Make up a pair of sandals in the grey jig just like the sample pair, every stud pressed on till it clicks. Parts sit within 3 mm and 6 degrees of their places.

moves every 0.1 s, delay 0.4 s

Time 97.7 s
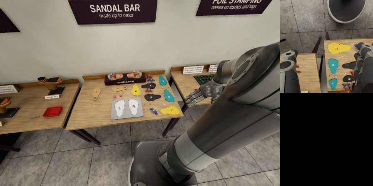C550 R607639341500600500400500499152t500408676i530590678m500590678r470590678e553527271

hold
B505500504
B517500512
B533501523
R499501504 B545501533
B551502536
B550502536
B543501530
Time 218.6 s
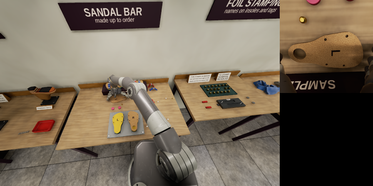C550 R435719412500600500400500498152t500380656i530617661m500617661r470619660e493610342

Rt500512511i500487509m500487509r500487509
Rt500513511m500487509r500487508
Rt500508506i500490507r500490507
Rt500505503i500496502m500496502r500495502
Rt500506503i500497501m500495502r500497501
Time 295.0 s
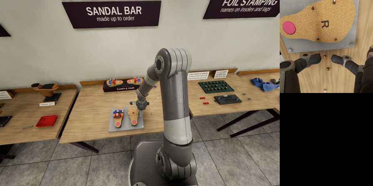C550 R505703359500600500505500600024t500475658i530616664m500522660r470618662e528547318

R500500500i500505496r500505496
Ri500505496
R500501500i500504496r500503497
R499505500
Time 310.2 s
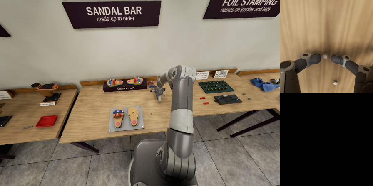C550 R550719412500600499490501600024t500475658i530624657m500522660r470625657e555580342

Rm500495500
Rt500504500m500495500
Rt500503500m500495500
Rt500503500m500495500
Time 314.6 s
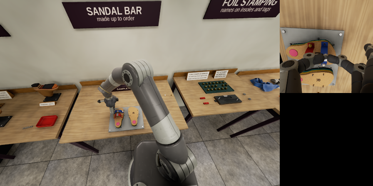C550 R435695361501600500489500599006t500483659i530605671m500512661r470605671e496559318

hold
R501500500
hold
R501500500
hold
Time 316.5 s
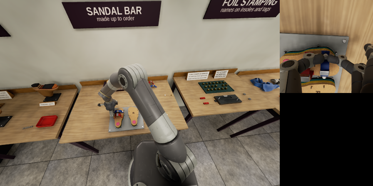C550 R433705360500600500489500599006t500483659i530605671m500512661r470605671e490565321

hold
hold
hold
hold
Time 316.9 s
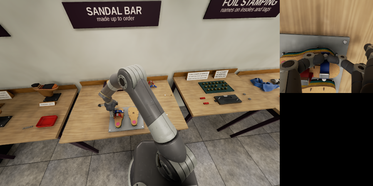C550 R433707360500600500489500599006t500483659i530605671m500512661r470605671e490566321

hold
Rt500502499m500497499
Rt500501500m500499500
Rt500498500m500502500
Rt500497500m500503500
Rt500495500i500501499m500506500r500501499
Rt500498500i500510493r500510494
Rt500499499i500514490r500514490
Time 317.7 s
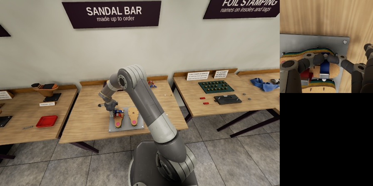C550 R433707360500600500489500599006t500483659i530605671m500512661r470605671e490566321

Ri500513491r500514490
R500498499t500501499i500509493m500500499r500510492
R501494499i500507495
R501493499t500505500i500506496m500494499r500504497
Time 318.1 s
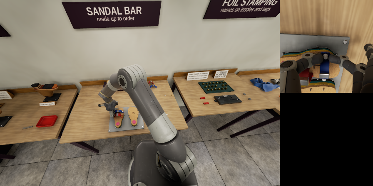C550 R433707360500600500489500599014t500480659i530607670m500516661r470608670e490566321

Rm500495500
Rm500495500
Rt500504500m500495500
Rt500504500m500495500
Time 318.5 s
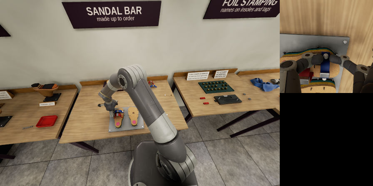C550 R433706360500600500489500599014t500480658i530621660m500517660r470623659e490566321

Rt500504500m500495500
Rt500504500
Rt500504500
R501502500t500501499i500500499m500497498r500501499
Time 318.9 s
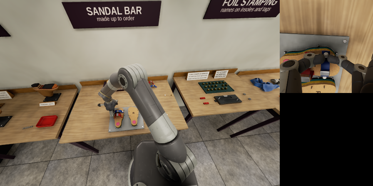C550 R434705360500600500489500599004t500485658i530624658m500512660r470623659e491565321

R501506500t500501499i500497502m500496498r500498501
R501509499t500501498i500496503r500497503
R501511499t500502499i500498502m500495498r500497503
R501515499i500499501r500498502
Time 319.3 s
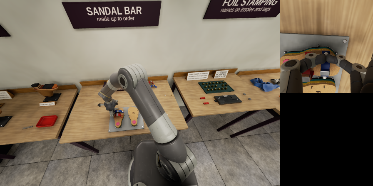C550 R433705360500600500489500599000t500488659i530624658m500508661r470623659e490565321

R501518498r500497503
R501518498i500499501r500497502
R501518498i500498501
Rr500499501
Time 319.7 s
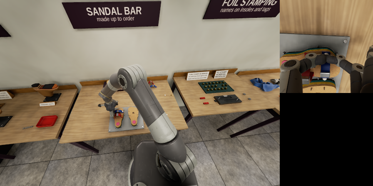C549 R433707360500600501489499599000t500489656i530615665m500507658r470619662e490566322

hold
Ri500496503
R501515498i500494504
R500511498
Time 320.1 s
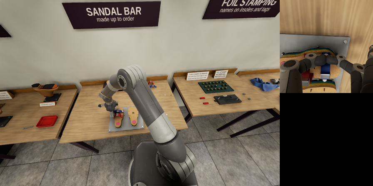C549 R433708360499600501490499599000t500489654i530614666m500508656r470612667e489567322

R500506499t500501503i500499500m500497503r500502498
R499499499t500497503i500507495m500502503r500505496
R500492500t500490503i500514489m500511503
R500485500t500485504i500515489m500517502r500507494
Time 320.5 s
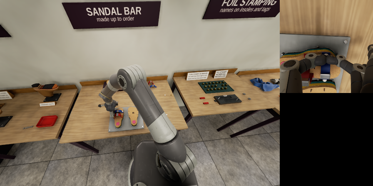C549 R433708360499600501490499599000t500489654i530611668m500508656r470613667e489567322

R500481500t500487502r500505496
R500483500t500492500r500505496
R500490500
Rr500505496
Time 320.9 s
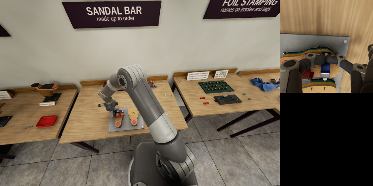C550 R434705359500600500489500599006t500484657i530617663m500513660r470614666e491564320

Rr500505496
Rr500505496
Rr500505495
B500500505
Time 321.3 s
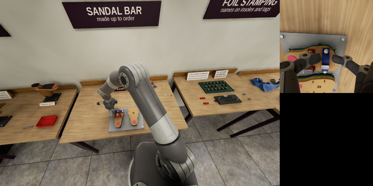C550 R433699359500600500489500599027t500474658i530625657m500524660r470617664e492562319

B500500518
B500500536
B500500551
R499500498 B500500559
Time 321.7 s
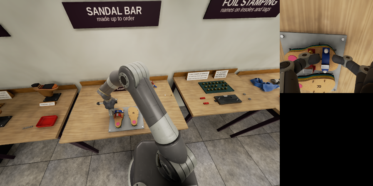C550 R433699359500600500489500599028t500473658i530625657m500524660r470622659e492562319

R499499499 B500500561
B500500556
B500500544
B500500527
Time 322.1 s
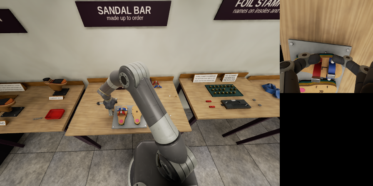C550 R433699359500600500489500599028t500473658i530625657m500524660r470625657e490562317

R502500501 B502500510
R502500502 B511500500
B526500498
B541500499
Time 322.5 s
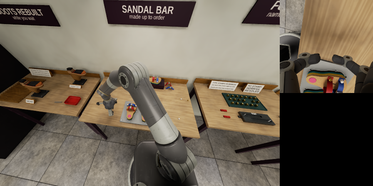C549 R433699359500600500489500599028t500473658i530625657m500524660r470625657e492561318

B550500500
B553500500
B549500501
B540500501
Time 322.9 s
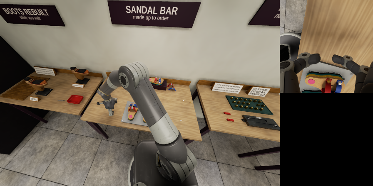C549 R433699360500600501489499599028t500473658i530625657m500524660r470625657e492561320

B527500500
B512500500
R501499498
hold
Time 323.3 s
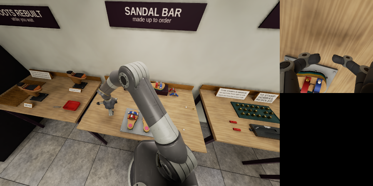C550 R433699359500600500489500599028t500473658i530625657m500524660r470625657e492562318

hold
hold
hold
hold
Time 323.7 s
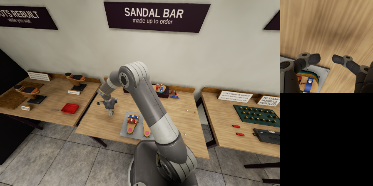C550 R434699360500600500489500599028t500473658i530625657m500524660r470625657e492562319

hold
hold
R501493500
R505485502500501500500
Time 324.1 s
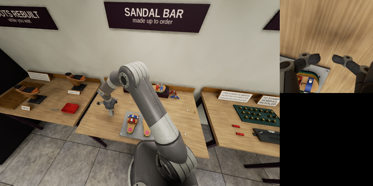C550 R434699360500600500489500599028t500473658i530625657m500524660r470625657e492562319

R514477506500505501500
R525471510499508501500
R536471515498511502500
R544476519498514502500
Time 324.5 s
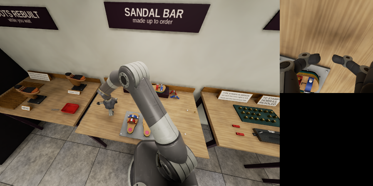C550 R434698360500600500489500599028t500473658i530625657m500524660r470625657e493561318

R548481521499516502500
R549485521499516502500
R550490520499516502500
R550493521499516502500
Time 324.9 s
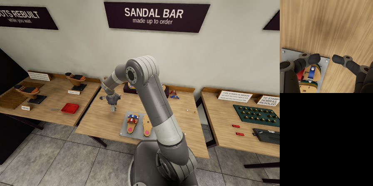C549 R444687364498600500501500600028t500473658i530625657m500524660r470625657e502553316

R550495522499516503500
R551498522499516503500
R551499522499516502500
R551500521500516502500
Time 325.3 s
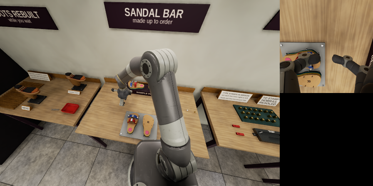C550 R465680373494600499525502597028t500473658i530625657m500524660r470625657e515546314

R551500521501516503500
R551500521501516503500
R551500522500517502500
R551500522501517502500e524504506
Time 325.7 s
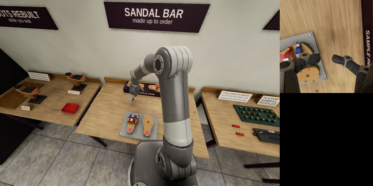C550 R488678383490599500548505588028t500473658i530625657m500524660r470625657e525545315

R550500521501516502500e524504505
R551500520501516503500
R550501521502516503500
R551500522502516502500
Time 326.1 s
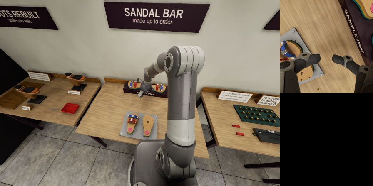C550 R510678392486599504568507573028t500473658i530625657m500524660r470625657e535545317

R551500520502516502500
R550500521502517502500
R550500521502517502500
R550501521502516501500
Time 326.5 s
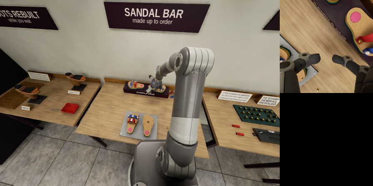C550 R533679402483598509584509554028t500473658i530625657m500524660r470625657e546548319

R550504521503516501500
R550506521503516501500
R550509520503516501500
R549513520503516501500
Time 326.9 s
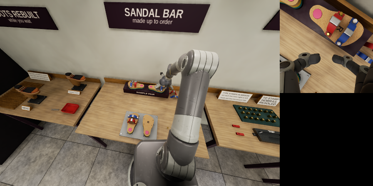C550 R558679412483597516595512528028t500473658i530625657m500524660r470625657e555554323

R547518520503516501500
R544522519503515501500
R538527516503512500500
R529529512502510500500
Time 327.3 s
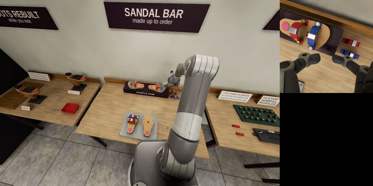C550 R577681420486596522599513507028t500473658i530625657m500524660r470625657e561559327

R517525507502506500500
R506517503
R501508501501501499500
R500502500
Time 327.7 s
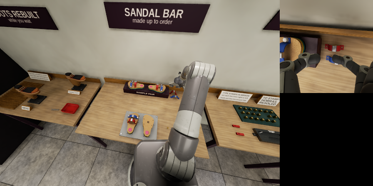C550 R597691429490595528598515486028t500473658i530625657m500524660r470625657e569572333

hold
hold
R497505500500499500500
R496510500500498500500
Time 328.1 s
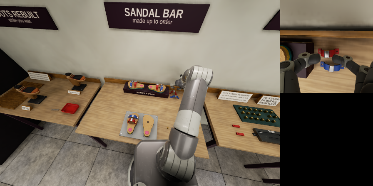C550 R602699431491595530597515480028t500473658i530625657m500524660r470625657e572578336

R497513500
R500512499
R500507499
R500502500
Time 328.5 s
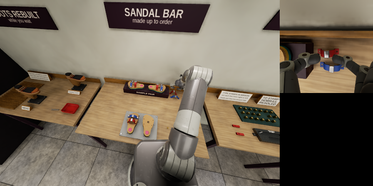C549 R601700431491595530597515481028t500473658i530625657m500524660r470625657e572578336

hold
hold
R500505500
R500510500
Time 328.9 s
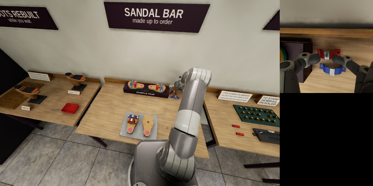C550 R601704430491595530597515482028t500473658i530625657m500524660r470625657e572581337

R500513500
R501512500
R500507500
hold
hold
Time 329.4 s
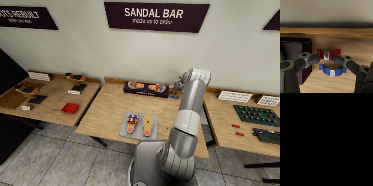C550 R601707430491595530597515482028t500473658i530625657m500524660r470625657e573582338

Rt500504500m500495500
Rt500505500
Rm500495500
Rt500501499i500499501m500498498r500499501
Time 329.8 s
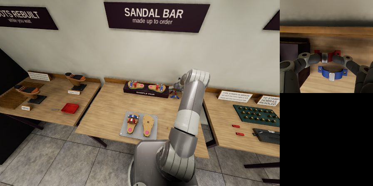C550 R601710430491595530597515482028t500473658i530625657m500524660r470625657e573585338

Rt500502498i500496503m500495497r500496504
Ri500493506r500493506
Ri500493506m500495498r500493506
Rt500503499i500492506r500492506
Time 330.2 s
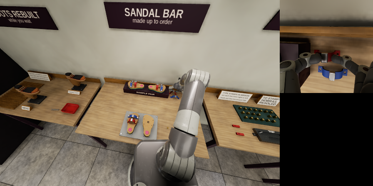C550 R601710431491595530597515482024t500475659i530625657m500522661r470625657e573584338

R501500499i500492506r500492506
R505500498r500492506
R511500496500502500500t500503499i500493504m500497500r500492505
R515500494500503500500t500504499i500493504m500496500r500492505e510500495
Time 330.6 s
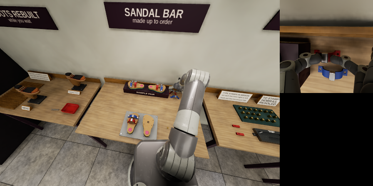C550 R601710430491595530597515482020t500476657i530618663m500519658r470618662e573584339

R517501493500504500500i500492505r500493504
R518501492500504500500i500492505m500496499r500492505
R519501492500504500500t500505498i500492504r500493504
R519501493500504500500r500494503
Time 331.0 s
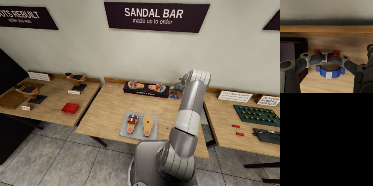C550 R604710429492595530597515480019t500476658i530609669m500518658r470608669e574584338

R519501492500504500500
R518501492500504500500i500496501r500498501
R518501492500504500500t500504498r500498501
R519501493500504500500
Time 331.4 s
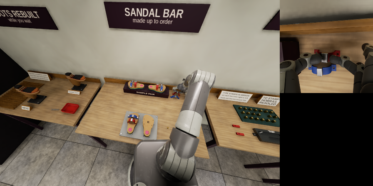C550 R612709426494595530596515474018t500476658i530599674m500518659r470600674e578584336

R519501493500504500500t500503499i500504499m500498501r500502499
R519501492500504500500i500506498r500504497
R518501492500504500500i500506497r500505497
R518501492500504500500t500504499i500504498m500498500r500505497
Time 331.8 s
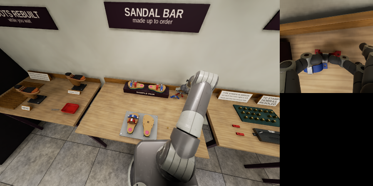C550 R620709422496595531594515469014t500478657i530595676m500515657r470597676e581584334

R518501492500504500500
R518502492500503500500
R518502493500503500500
R516502494500503500500
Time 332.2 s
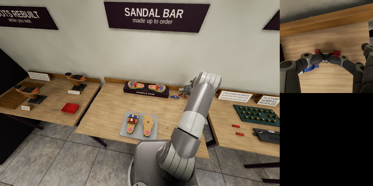C550 R628709419497595531592514463013t500478658i530600674m500515658r470600674e584585333

R513502495500503500500
R507501496
hold
hold
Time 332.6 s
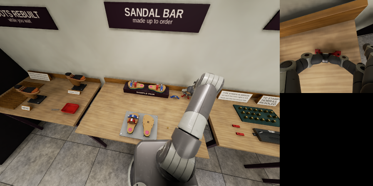C550 R636709416499595531590515458013t500479658i530603672m500515658r470602672e587585331

hold
R500502501500501500500t500502499m500499500
R500501501500502500500t500499500m500499500
R500496500t500498500m500501500
R499491500500501500500t500499500
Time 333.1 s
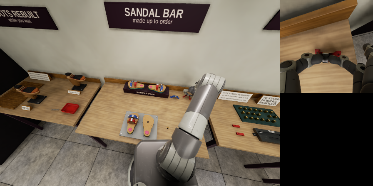C550 R638709415500595531589515456013t500479658i530603673m500515658r470602672e588586331

R495484501499505500500t500498500m500502500
R488482501498510500500t500493500i500509495m500510501r500509495
R477487501495521501500t500491500i500515490m500512501r500514491
R467495500492532502500t500493500i500516489r500517489
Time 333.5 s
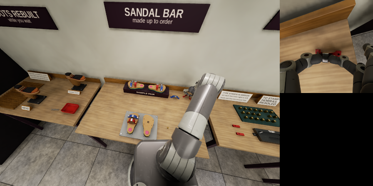C550 R638708414500595531588515454014t500477658i530603673m500515658r470602672e588585331

R461498502490537503500i500513490m500506501r500513490
R460499502490538504500i500509493r500508493
R461500500491539505500r500503497
R462500500492539506500r500503497
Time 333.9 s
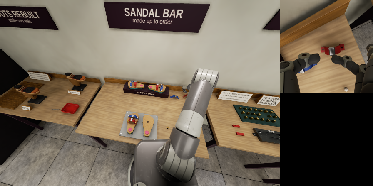C549 R631702415505597525574513434030t500471658i530613666m500525659r470612666e578579333

R465502500494535507500i500501499r500503497
R470503501496530507500
R480505500497521505500r500503497
R489507500498511503500r500504497
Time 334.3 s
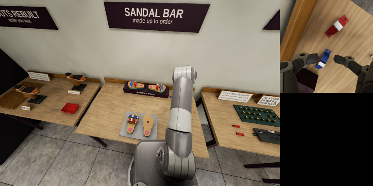C550 R612702414507600506516505401036t500469658i530624657m500528660r470619662e553583344

R495505499499504501500
R499501500
Rr500505496
R500500500r500505496
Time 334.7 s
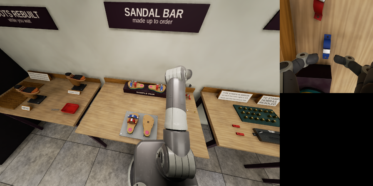C550 R603703414501600500483500401037t500469658i530625657m500528660r470617664e548586346

R500501500r500504496
R500506500500500501500
R500513500r500503497
R500519500r500503497
